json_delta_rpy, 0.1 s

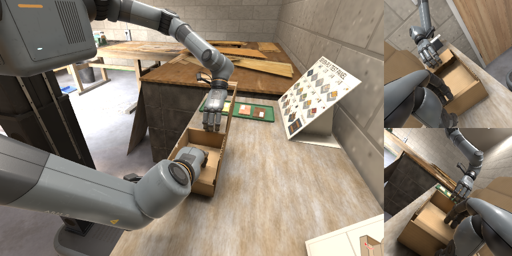R 527 -101 68, 2 38 -92, 6 92 38, 53, tips 17 9 124, 26 78 125, 6 79 125, -15 79 121. L 541 134 89, 1 -3 -100, 0 100 -3, 27, tips 16 -25 123, 25 -69 125, 6 -68 124, -14 -68 121. Base. Camera 633 -460 454, -22 82 -53, 96 26 0

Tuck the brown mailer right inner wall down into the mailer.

{"right": {"position": {"x": 0.0, "y": 1.2, "z": -2.3}, "rotation": {"roll": -3.9, "pitch": 0.7, "yaw": -0.1}, "grip": 0.48, "thumb": {"thumb_x": 0.9, "thumb_y": 5.8, "thumb_z": 0.2}, "index": {"index_x": -0.1, "index_y": -3.1, "index_z": -0.1}, "middle": {"middle_x": 0.0, "middle_y": -1.1, "middle_z": 0.0}}, "left": {"grip": 0.37}}
